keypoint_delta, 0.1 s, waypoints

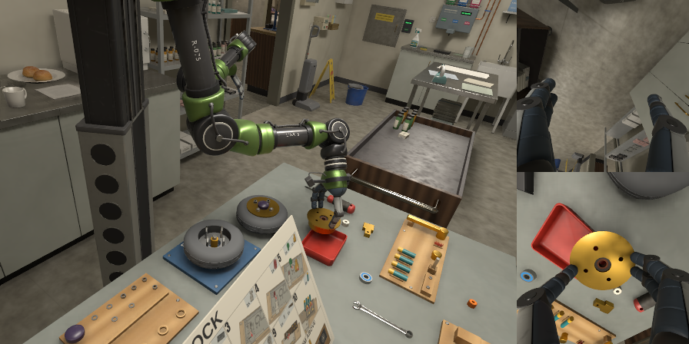R 265 568 775, 0 100 0, -29 0 96, 75, tips 0 -45 145, 12 47 147, -12 47 147. L -92 454 1448, 3 99 13, -99 1 14, 126, tips 0 75 145, 12 -74 147, -12 -74 147. Base. Camera 648, 6 50 86, 99 -12 0

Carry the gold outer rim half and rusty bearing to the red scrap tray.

R500506499496499512503500485t500542488i500467494m500464493 L499500500501500502501500500 B500500500
